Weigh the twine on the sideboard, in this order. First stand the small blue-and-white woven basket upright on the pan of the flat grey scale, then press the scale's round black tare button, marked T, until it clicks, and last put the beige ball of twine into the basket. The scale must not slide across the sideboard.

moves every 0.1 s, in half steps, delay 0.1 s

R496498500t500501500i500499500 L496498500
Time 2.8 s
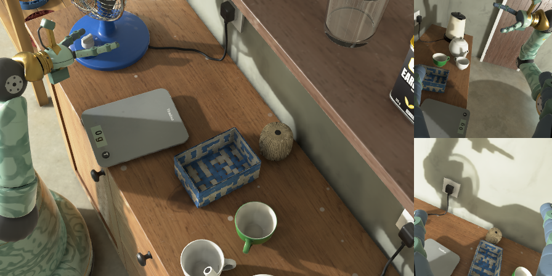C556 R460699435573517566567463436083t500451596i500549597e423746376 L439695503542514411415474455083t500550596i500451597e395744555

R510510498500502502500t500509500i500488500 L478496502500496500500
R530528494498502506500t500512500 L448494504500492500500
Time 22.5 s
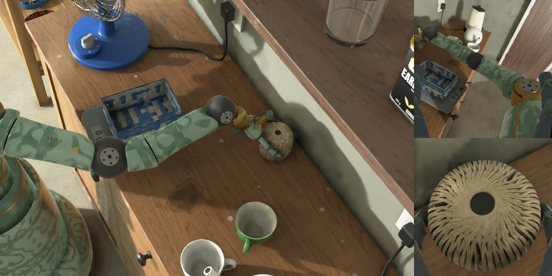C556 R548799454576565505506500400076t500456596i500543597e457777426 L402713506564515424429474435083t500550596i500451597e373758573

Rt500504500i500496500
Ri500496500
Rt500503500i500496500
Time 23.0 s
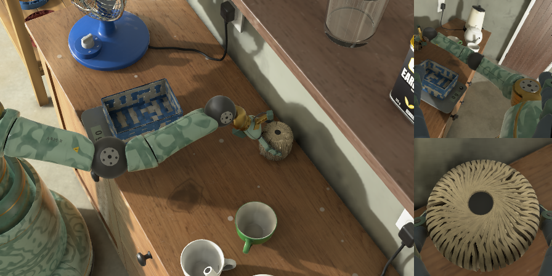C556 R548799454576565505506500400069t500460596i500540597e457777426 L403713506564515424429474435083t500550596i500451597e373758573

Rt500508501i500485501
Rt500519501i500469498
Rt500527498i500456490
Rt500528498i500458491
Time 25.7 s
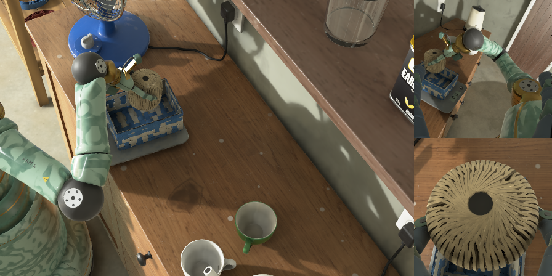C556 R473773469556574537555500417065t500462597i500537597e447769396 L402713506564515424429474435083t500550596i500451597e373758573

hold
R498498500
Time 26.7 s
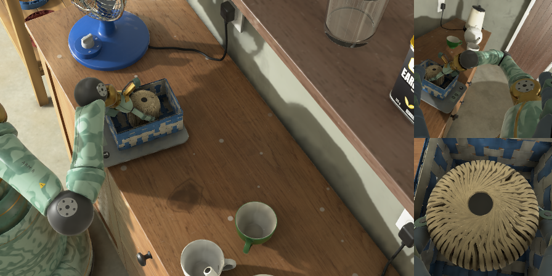C556 R472792469556574537556500417065t500462597i500537597e442773391 L403713506564515424429474435083t500550596i500451597e373758573

hold
hold
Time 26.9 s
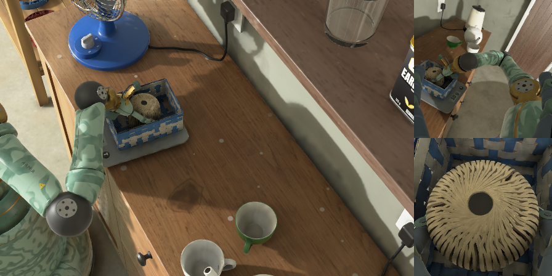C556 R472793469556574537555500417065t500462597i500537597e442773391 L402713506564515424429474435083t500550596i500451597e373758573

R498500500t500522499i500467495
Rt500507501i500488501
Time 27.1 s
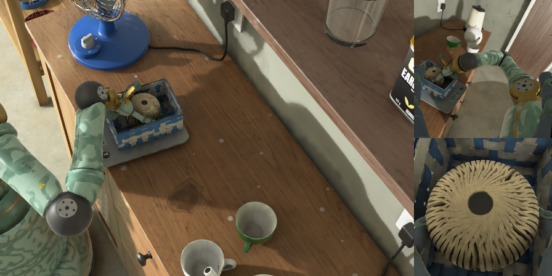C556 R472793469556574537555500417065t500462597i500537597e442773391 L402713506564515424429474435083t500550596i500451597e373759573

Rt500499500i500501500
Rt500497500i500503500
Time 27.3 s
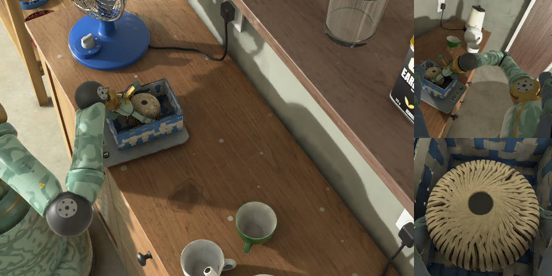C556 R472793469556574537555500417066t500461597i500538597e442773391 L402713506564515424429474435083t500550596i500451597e373759573

Rt500496500i500504501
R498496498
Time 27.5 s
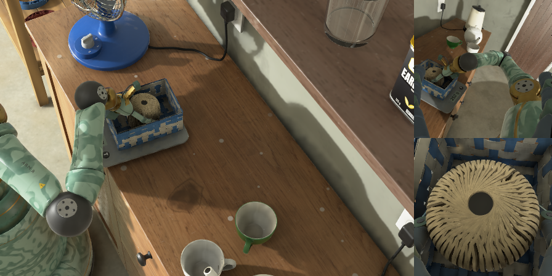C556 R472794469556574537555500417069t500460597i500540597e442773391 L402713506564515424429474435083t500550596i500451597e373759573

R498472498t500497500i500501500
R498444496t500499500
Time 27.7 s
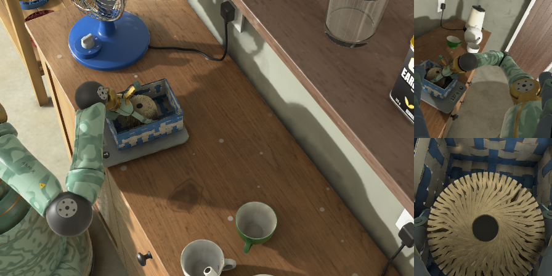C556 R472793469556574537555500417075t500457597i500543598e442773391 L403713506564515424429474435083t500550596i500451597e373759573

R498424484
R494414468t500501500
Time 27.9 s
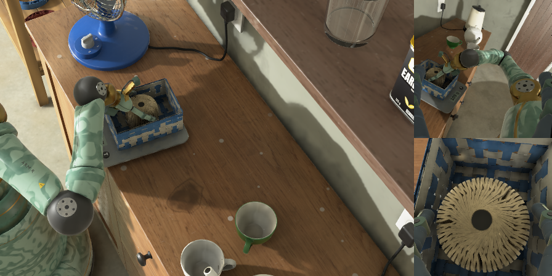C556 R472788469556574537555500417075t500456597i500542598e443772392 L403713506564515424429474435083t500550596i500451597e373758573

R492418450
R492428438
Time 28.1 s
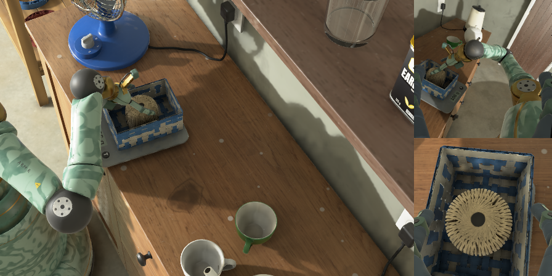C556 R472776464556574537556500417075t500456597i500542597e440765388 L403713506564515424429474435083t500550596i500451597e373758573

R492442438
R492456448
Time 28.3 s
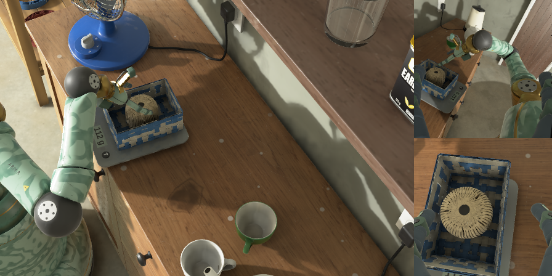C556 R471771459556574537555500417074t500457597i500542597e437763385 L402713506564515424429474435083t500550596i500451597e373758573

R494476470
R498492492
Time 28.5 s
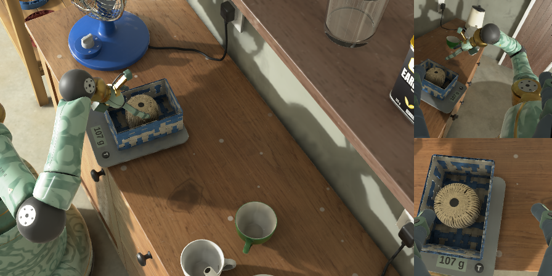C556 R470765452556574537555500417074t500457597i500542597e430757380 L402713506564515424429474435083t500550596i500451597e373759573

R500498500
R498498500
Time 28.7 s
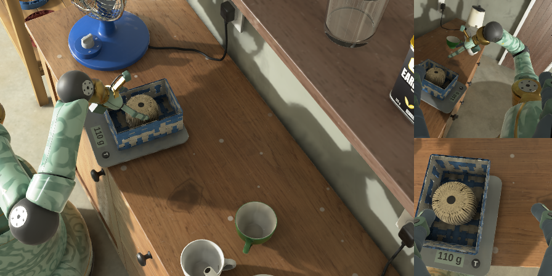C556 R470765452556574537556500417074t500457597i500542597e430757380 L403713506564515424429474435083t500550596i500451597e373759573

hold
hold
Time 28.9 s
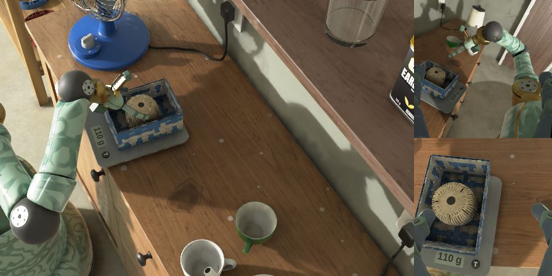C556 R470765452556574537556500417074t500457597i500542597e430757380 L403713506564515424429474435083t500550596i500451597e373759573

hold
hold
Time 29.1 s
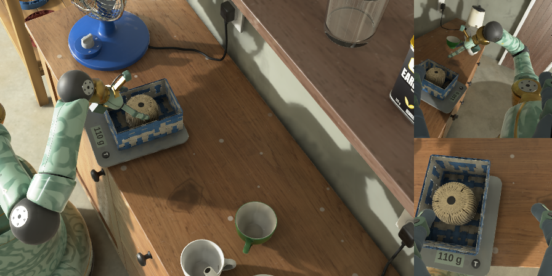C556 R470765452556574537555500417074t500457597i500542597e430757380 L403713506564515424429474435083t500550596i500451597e373759573

hold
hold
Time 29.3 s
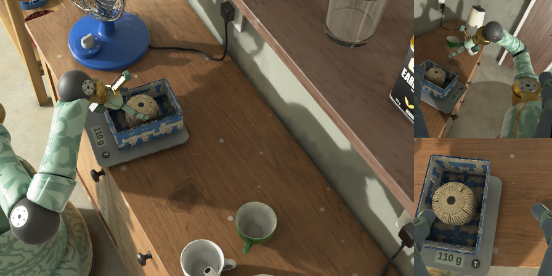C556 R470765452556574537555500417074t500457597i500542597e430757380 L403713506564515424429474435083t500550596i500451597e373759573

hold
hold
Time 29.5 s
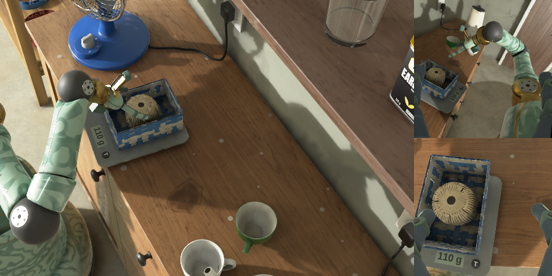C556 R470765452556574537555500417074t500457597i500542597e430757380 L403713506564515424429474435083t500550596i500451597e373759573

done
